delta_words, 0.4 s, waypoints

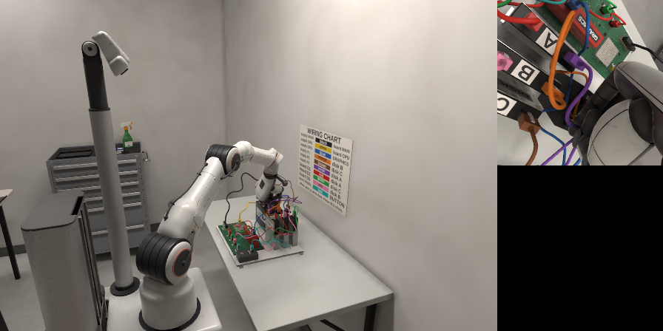R 144 640 1453, 54 66 53, -78 63 1, 0, tips 30 62 114, 25 66 176, 9 61 106, -14 57 94, -32 55 85. Base. Camera 814, 0 29 96, 100 1 0

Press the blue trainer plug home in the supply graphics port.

R left 1 down 7 near 1 tipaway 0t501500500i498514504r500500500l500501500 B500500500
